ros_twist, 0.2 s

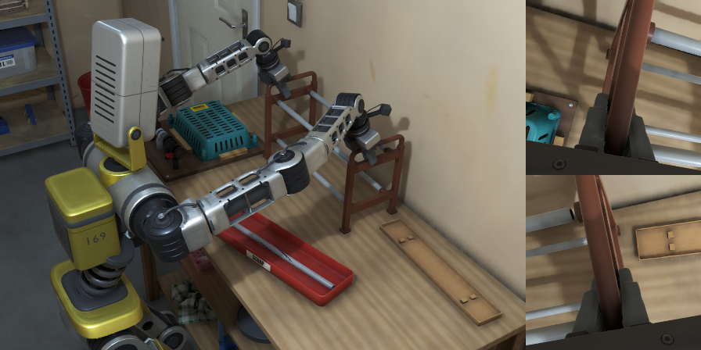R 692 -118 231, 44 1 -90, -1 -100 -2, 14. L 693 301 246, 44 -2 -90, -1 -100 2, 14. Base. Camera -356 -1238 1200, 44 70 -56, 85 -53 0

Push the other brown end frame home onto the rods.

right_twist: {linear: {x: 0.007, y: 0.005, z: 0.004}, angular: {x: 0.00, y: 0.00, z: 0.00}}
right_gripper: {position: 0.000}
left_twist: {linear: {x: 0.000, y: 0.000, z: 0.000}, angular: {x: 0.00, y: 0.00, z: 0.00}}
left_gripper: {position: 0.000}
cmd_vel: {linear: {x: 0.000, y: 0.000}, angular: {z: 0.00}}
